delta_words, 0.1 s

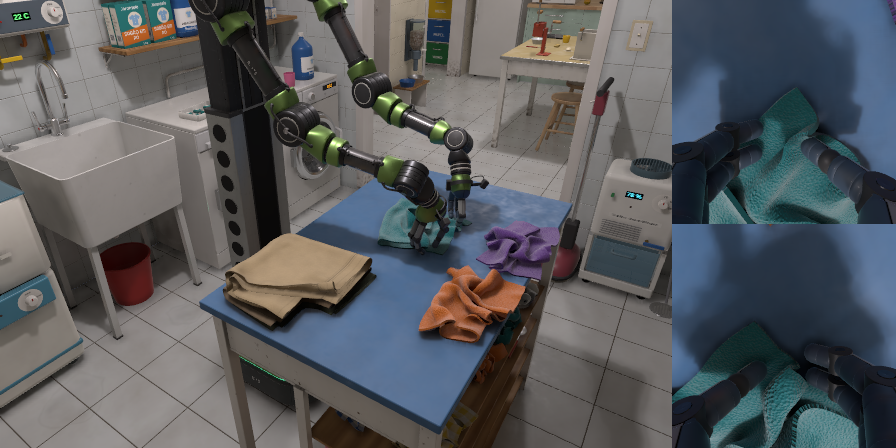R 237 761 1160, -1 100 -1, -90 -1 -43, 32, tips 0 -23 144, 12 26 146, -12 26 147. L 348 760 1306, 0 100 2, 0 2 -100, 32, tips 0 23 144, 12 -26 147, -12 -26 146. Base. Camera 1638, -2 51 86, 100 3 0

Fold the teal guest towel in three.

R right 3 down 5 away 2 tipaway 0 close 32t500522491i500482494m500479493 L left 1 down 7 near 2 tipaway 0 close 32t500478491i500519494m500519494 B500500500
